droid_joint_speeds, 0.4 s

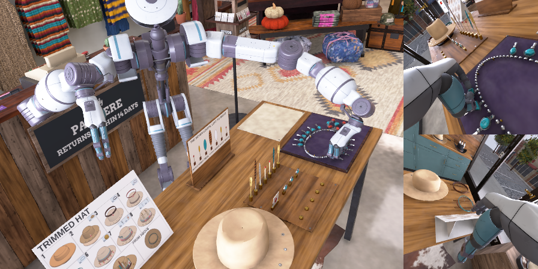R joints 96 59 -46 110 -115 94 -140, 720 -325 388, 0 0 -100, 100 0 0, 119, tips 21 -14 152, 30 130 154, 6 130 155. L joints 102 61 -102 46 138 -73 -97, 718 663 17, -3 3 -100, -36 93 4, 1, tips 24 -42 134, 27 -72 135, 9 -55 85. Torso joints 479. Base. Camera 1797 -195 1067, -81 17 -56, 27 96 -10

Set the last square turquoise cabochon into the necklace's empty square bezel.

[0.00, 0.00, 0.00, 0.00, 0.00, 0.00, 0.00, 0.00, 0.000, 0.000, 0.000, 0.000, 0.000, 0.000, 0.000, 0.000, 0.000, 0.00, 0.00, 0.01, -0.01, 0.01, -0.03, 0.00, 0.96, 0.000, 0.005, 0.000, 0.000, -0.008, 0.000, 0.000, 0.000, 0.000, 0.000, 0.000, 0.000, 0.000]
